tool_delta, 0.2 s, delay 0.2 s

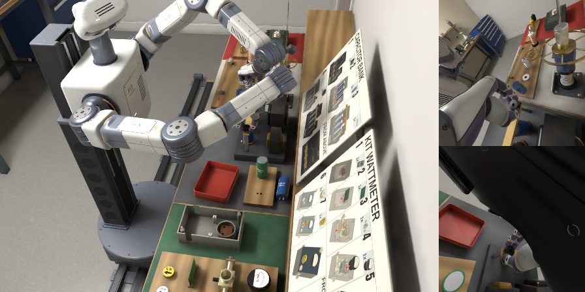R 32 841 953, 1 100 1, -88 0 47, 15, tips 16 31 124, 25 61 126, 6 62 125, -10 43 56, -22 42 51. L 71 841 1153, 0 100 1, 53 1 -85, 15, tips 16 -30 124, 24 -60 126, 6 -61 126, -10 -43 56, -22 -42 50. Base. Camera 986, -5 69 72, 100 7 0

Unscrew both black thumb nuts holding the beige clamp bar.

R499500500500501508504t500496500i500503500m500503500r500500500l501500500 L500501500500499508504t500504500i500497500m500497500r500501500l501500500 B500500500
